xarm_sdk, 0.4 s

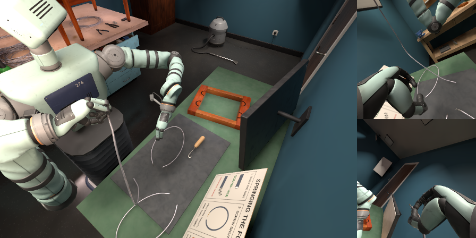R 420 -45 521, 22 70 -68, 40 57 72, 0, tips 15 32 90, 16 43 92, 6 38 53. L 416 117 236, -6 -23 -97, -49 85 -17, 10, tips 14 -23 90, 14 -55 92, 6 -37 62. Base. Camera 720 -182 834, -37 54 -76, 82 58 1
right.set_servo_cartesian([419.9, -45.3, 521.0, 133.2, -8.9, 154.2])
right.set_gripper_position(0)
right.move_thumb(15.4, 32.2, 90.2)
right.move_index(15.9, 42.8, 92.3)
right.move_middle(5.6, 38.3, 52.7)
left.set_servo_cartesian([416.1, 116.5, 235.9, -170.1, -9.1, -151.6])
left.set_gripper_position(104)
left.move_thumb(14.3, -23.5, 90.4)
left.move_index(14.4, -55.3, 91.7)
left.move_middle(5.6, -36.5, 62.0)
base.move(0.0, 0.0, 0.0)

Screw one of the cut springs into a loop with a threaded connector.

right.set_servo_cartesian([416.3, -37.4, 529.2, 130.4, -4.5, 160.6])
right.set_gripper_position(2)
right.move_thumb(17.0, 44.2, 83.2)
right.move_index(18.5, 31.8, 84.4)
right.move_middle(5.6, 38.4, 52.6)
left.set_servo_cartesian([404.1, 109.9, 216.4, -176.9, -14.8, -164.4])
left.set_gripper_position(106)
left.move_thumb(14.3, -23.4, 90.4)
left.move_index(14.9, -56.2, 92.1)
left.move_middle(5.7, -36.6, 62.1)
base.move(0.0, 0.1, 0.0)
